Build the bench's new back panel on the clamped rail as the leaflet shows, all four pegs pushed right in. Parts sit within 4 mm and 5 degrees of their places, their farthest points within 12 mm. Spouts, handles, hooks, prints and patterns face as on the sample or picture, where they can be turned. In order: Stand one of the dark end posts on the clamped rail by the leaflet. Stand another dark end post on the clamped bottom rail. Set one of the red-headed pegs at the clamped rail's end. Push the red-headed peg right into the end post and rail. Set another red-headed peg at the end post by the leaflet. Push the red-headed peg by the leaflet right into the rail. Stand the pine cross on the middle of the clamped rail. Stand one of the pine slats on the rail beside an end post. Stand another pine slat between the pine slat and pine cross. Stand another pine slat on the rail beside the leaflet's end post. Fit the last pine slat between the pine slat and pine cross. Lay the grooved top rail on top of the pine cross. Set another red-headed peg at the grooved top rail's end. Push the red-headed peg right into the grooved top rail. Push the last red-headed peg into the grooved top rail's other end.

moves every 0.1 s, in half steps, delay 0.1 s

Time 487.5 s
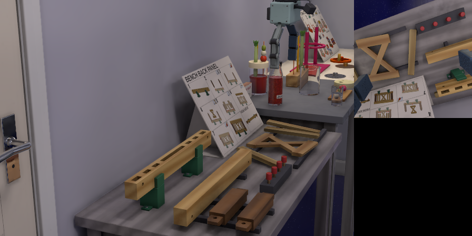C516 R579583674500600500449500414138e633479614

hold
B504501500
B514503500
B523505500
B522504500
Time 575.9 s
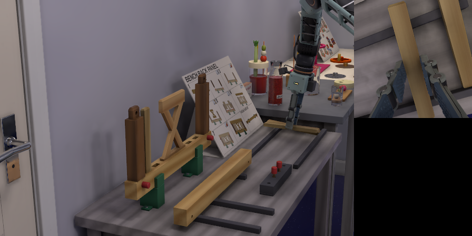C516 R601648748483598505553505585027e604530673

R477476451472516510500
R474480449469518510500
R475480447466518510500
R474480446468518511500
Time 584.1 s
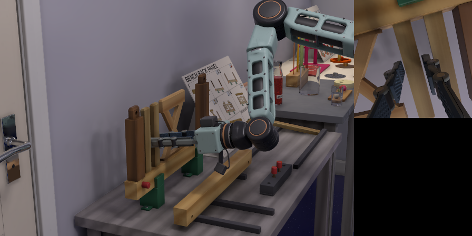C516 R489621616412518543456500410034e565548647

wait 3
R507500495
R517498494
R528496496500500497500
R538496503498502496500
R549498515497502492500
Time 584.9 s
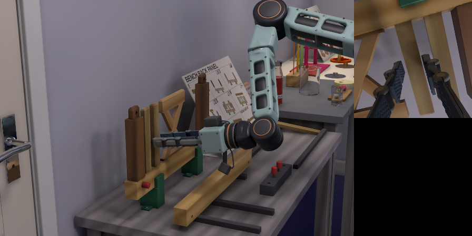C516 R493621615412519543456500410034e565548647

R554502533492502488500e538474541
R553508557489502482500e560462559
R550512576489502479500e577448564
R549514586489502476500e591436560
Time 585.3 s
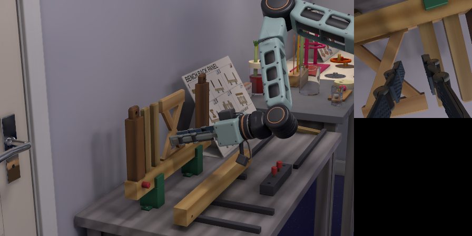C516 R504621622415529543455500411034e573542655

R550516590488502475500e603430554
R552514591488502475500e608428543
R553514593488504475500e607430528
R552514589488504475500e604434514
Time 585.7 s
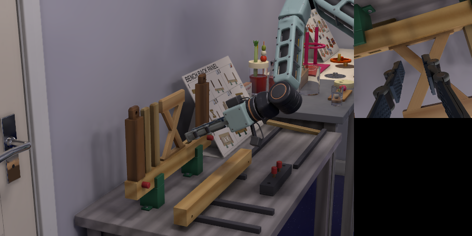C516 R517625644423550541453500412034e601524668

R552514589489502476500e598436503
R554514588488502478500e590442494
R557514588488502478503e579446486
R559512587489500479500e567452480
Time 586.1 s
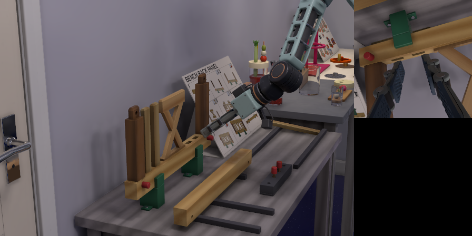C516 R527628661433564538452501413034e616514669

R559512587491500481504e554460477
R561514584491502481500e540468477
R561512581492502482500e529472478
R563510582491500483500
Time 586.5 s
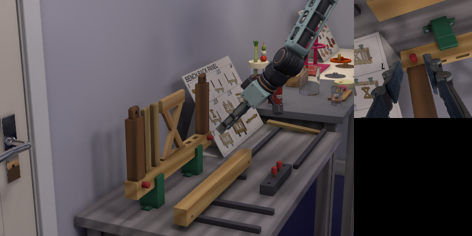C516 R540630680443576533451501413039e629506664

R563512582491500483505
R564512584494500483500
R563512582494500483500
R564512584492502482500
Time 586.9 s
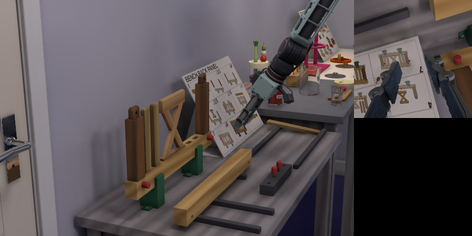C516 R554633698453584528451502413044e632501660

R563512582492502482504
R561510581492500482500
R565512582491500481500
R564514581491500481500
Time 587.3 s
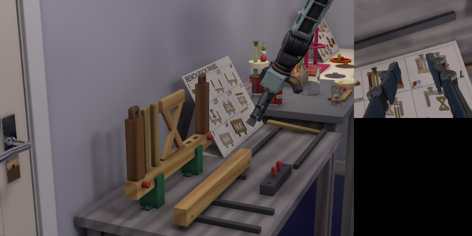C516 R569635719465591521452502412048e623503660

R563514582491500481500
R563514582491500481500
R563512582492500479500
R564512584491498478500
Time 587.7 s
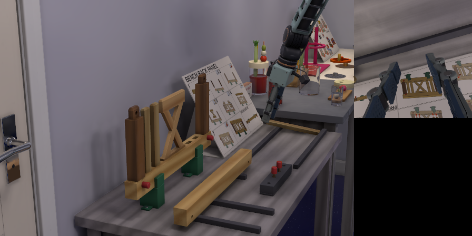C516 R581637734477596514452502412048e619509665

R561514581489498479500
R563516582491500481500
R560516583492498479500
R554520574494498480500
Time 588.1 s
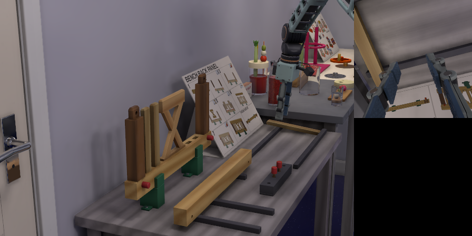C516 R595640752492600506454501411048e616525675

R545526563495500485500
R536526550497500489500
R526524537497498492500
R514518524
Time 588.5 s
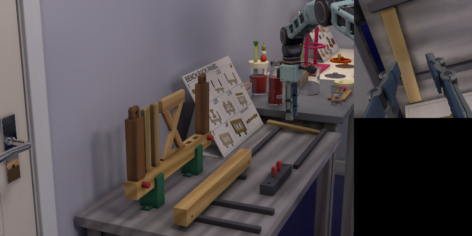C516 R606645766504600500455502411048e617548684

R506512511500500497500
R502504507
hold
R500502503
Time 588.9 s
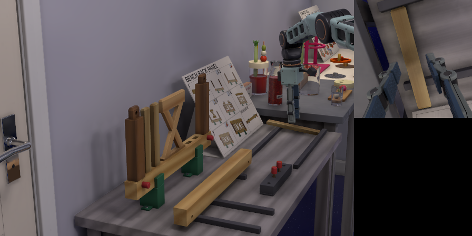C516 R608648769507600498455502411048e618559686

hold
hold
hold
R499504501
R499508501
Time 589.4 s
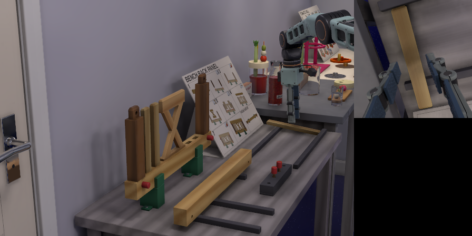C516 R608649769507600499455502411048e618559686

R499516501
R497520503
R499524501499500499500
R500524500
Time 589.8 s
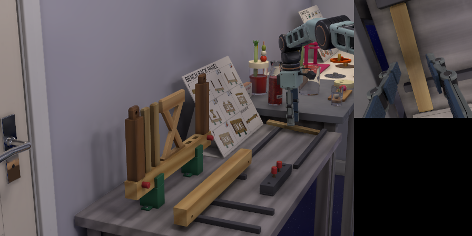C516 R607652770507600499455502411048e618563686

R500518500
R499510501
hold
hold
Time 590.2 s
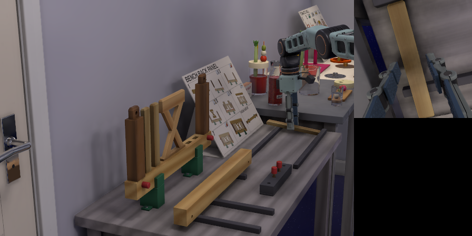C516 R607655770508600498455502411048e619570686

hold
R500500500500500500460
R500502500500500500460
R500502500500500500460
R500502500500500500460
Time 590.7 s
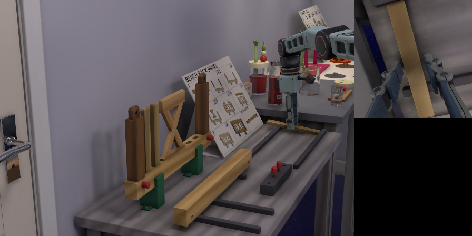C516 R607656770508600498455502411034e619570686

hold
hold
hold
hold
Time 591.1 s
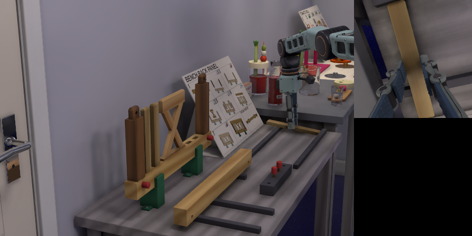C516 R607656770508600498455502411027e619571686

R500494500
R499486499
R494472492502498504500
R488464481502500507500
R477456463503500511500
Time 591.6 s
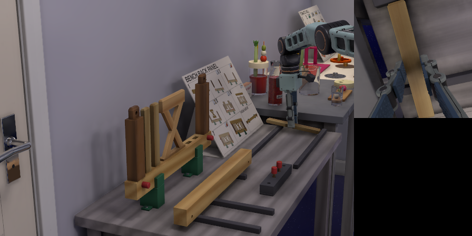C516 R607653769507600498456501410027e618563686

R467458448503500517500
R458458431504500523500
R454464417504500525500
R450466410504500525500e519392453
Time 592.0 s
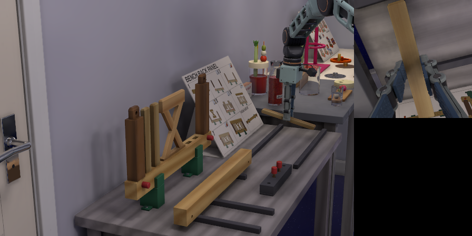C516 R600644759494600502455500410027e618535680

R447468410502500527500e525412455
R447470410502500527500
R448468411504500528500
R444468413505500527500
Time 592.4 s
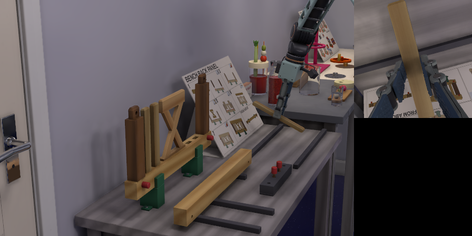C516 R588637740475596507456495410027e623513670

R441468413504500525500
R440468415505500524500
R440468417505500524500
R440466417505500524500
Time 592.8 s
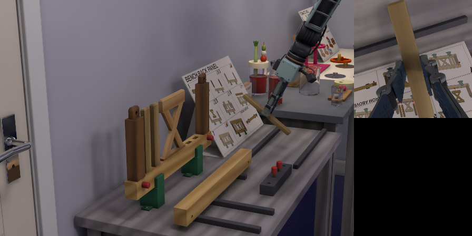C516 R576629721457590513457492410027e633502661

R439468419507498522500
R437468420508498521500
R435468420506500520500
R433466422506500520500
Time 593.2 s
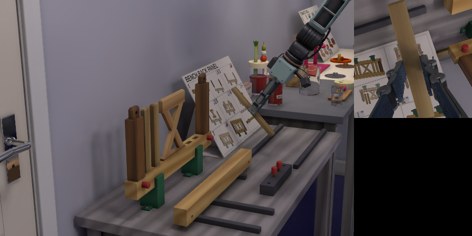C516 R563623703444581517458491410027e647499658

R433464425508500521500
R435460432509500522500e576582551
R438458440511500524500e557590553
R440456447512500525500
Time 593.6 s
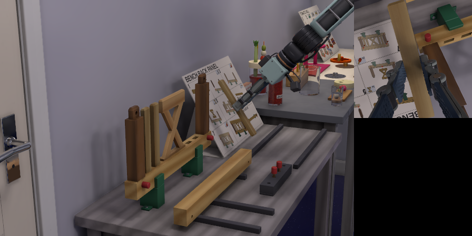C516 R549615687434571523459491409027e663510665

R439452454514502526500
R442450463515502525500
R444448470517502526500e482574543
R445444477518502528500e476576541
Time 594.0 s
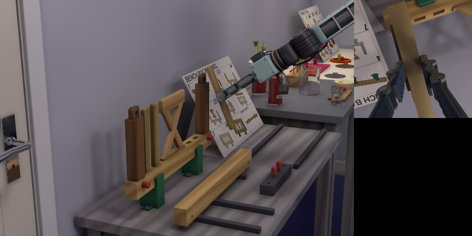C516 R534604676422553531459493409027e664530677

R448442485518504528500e469572537
R453450492519504526500
R459464497518504525500
R466486501515502522500
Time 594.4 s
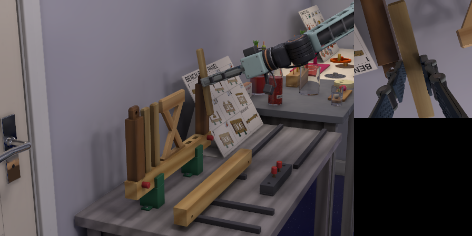C516 R523592673414532540458498409027e657544684

R475512501513502518500
R483542501509502511500e478586518
R489564500505502507500
R494576500
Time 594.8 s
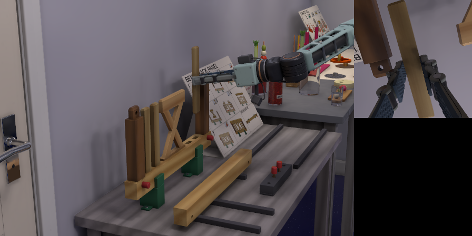C516 R518597673412519543456500410027e651562688

R500574500
R501554499e501548499
R500532500e504532498
R500514500e503512500
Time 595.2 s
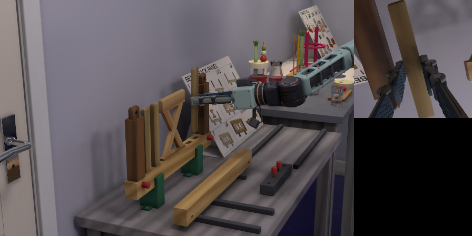C516 R518611673412517544456500410027e650573688

R500508500
hold
hold
hold
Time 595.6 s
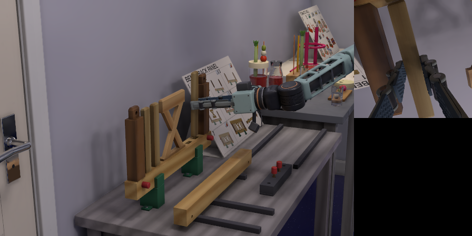C516 R518612673412518543456500410027e650574688

R500500500
R500506500501498501500
R500510500
R501510501
R501510501
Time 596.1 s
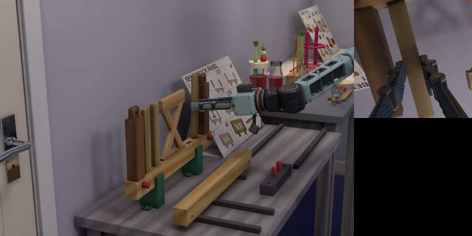C516 R518614673411517543457501410027e651575687

R501514501
R499518501
R499502501500500500500
R499502501499500499500
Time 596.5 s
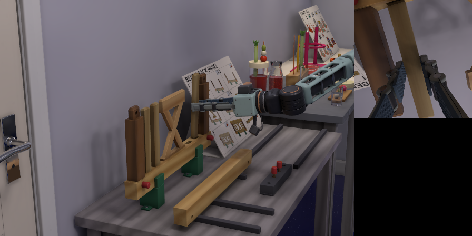C516 R518614673411515543457500410027e651576687

hold
hold
hold
R500502500499500499500
R500502500499500499510
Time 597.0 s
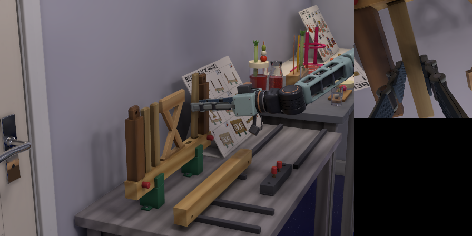C516 R518614673411516543457500410027e651575687

R500500500500500497507
R501494499
R503492500
R503494500
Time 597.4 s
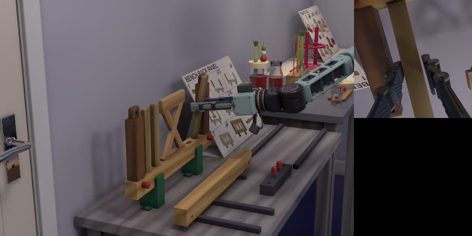C516 R518613673411517543457501410034e651574687

hold
R500498500
hold
hold
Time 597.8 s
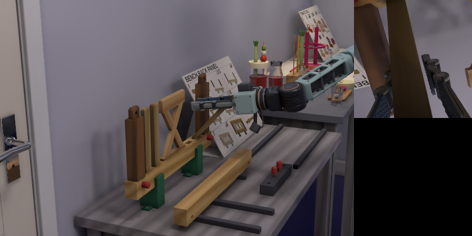C516 R519613673411517543457501410034e651573687

R497498500500500500485
R496496499
R492492500
R486486503
R478478507
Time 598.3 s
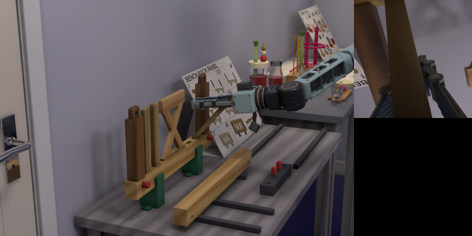C516 R518612673411517543457501410019e650572688

R471474508
R467472513e476484502
R464472513e476486502
R462472514
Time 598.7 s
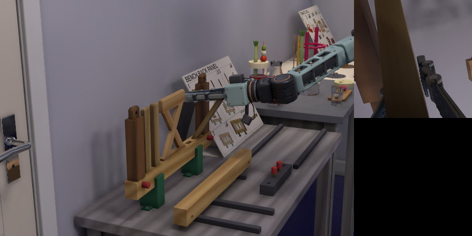C516 R512606675411517543457501410019e645568688

R462474514
R462476517
R464480516
R464484516e472494498
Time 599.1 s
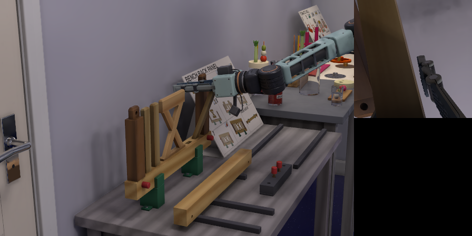C516 R502600679411517543457501410019e638562688

R467488515e474498498
R474494514e482496499
R479496511e483502498
R482498508
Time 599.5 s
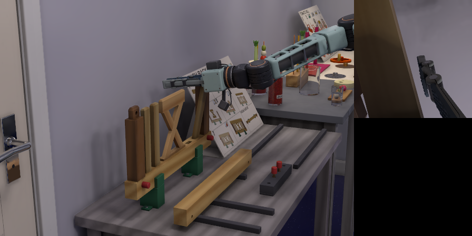C516 R496598682411517543457501410019e634562688

R485500508
R486500506
R488502508
R488504508
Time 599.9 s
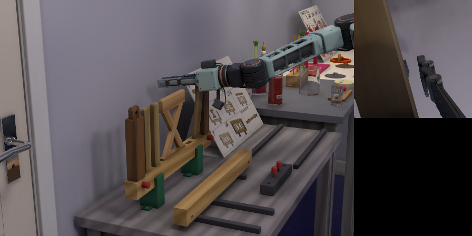C516 R492597683411517543457501410019e631562688

R489502506
R492502503
R493500502
hold
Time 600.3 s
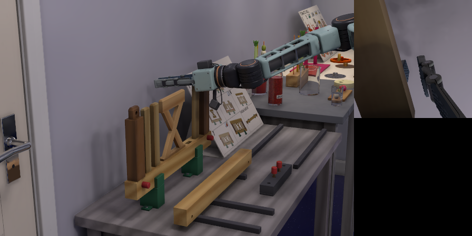C516 R490598685411517543457501410019e630562688

hold
hold
hold
hold
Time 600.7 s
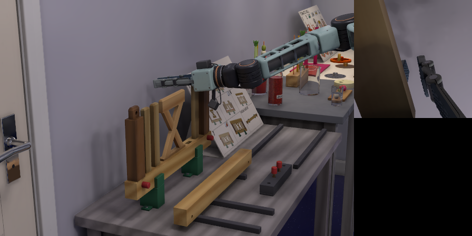C516 R490598685411517543457501410019e629562688

hold
hold
hold
hold
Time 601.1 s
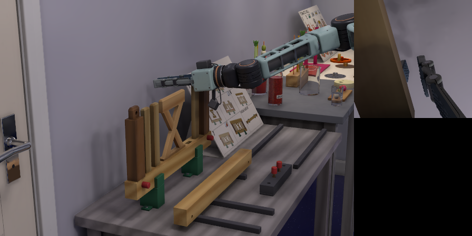C516 R490598685411517543457501410019e629562688

hold
hold
hold
hold
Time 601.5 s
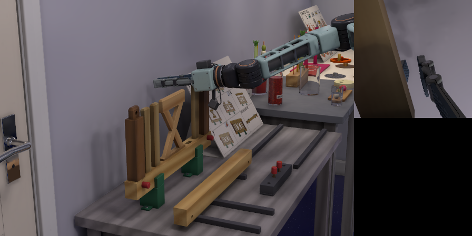C516 R490598685411517543457501410019e629562688

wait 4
R500492500
R500482500
R500470500497502500500e503476500
R500462500494504497500e501468499
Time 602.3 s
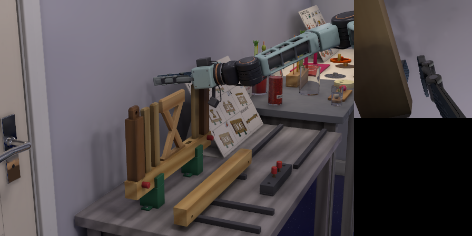C516 R490595685411517543457500410019e629561688

R501462501491506495500e493454493
R501472501487508491500e491448492
R500488503481512488500
R502504504477516487500
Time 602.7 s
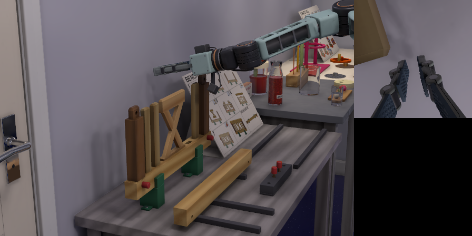C516 R490588685415525546452495413019e628552687

R503512503474518484500
R504516504472520483500
R504518504472520483500e471474487
R503518506471520484500e470484488
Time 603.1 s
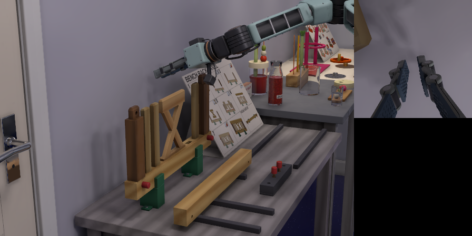C516 R491592686427546550437484424019e621542683

R503518503471518484500e473482488
R503518503472518483500e470486488
R503520503472520483500e468494490
R504520504472520483500e470500491
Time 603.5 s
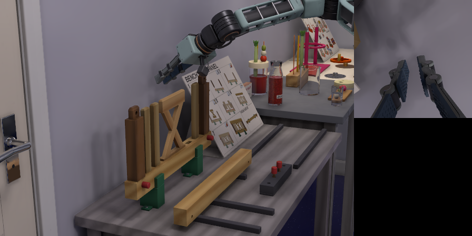C516 R491595687439563548426478436019e617539682

R504522501471520484500
R504524501473520485505
R504526501473522485500
R504528501473522485509
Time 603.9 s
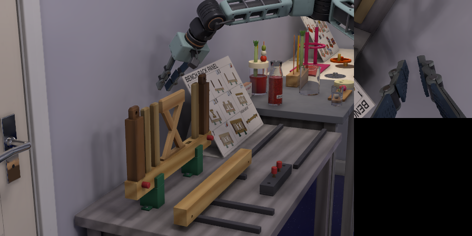C516 R492600687456580540414475456024e608540679

R504530501475522485500
R506532503475524485506
R504532501474524487500
R504534501475524488506e464532491
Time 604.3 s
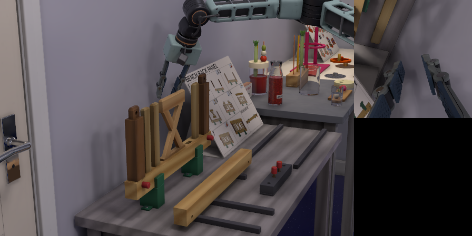C516 R493606687470590531406478474035e602543677

R504538501477526487500
R507542501477526487505
R509546502480526489500
R507550504481528491503
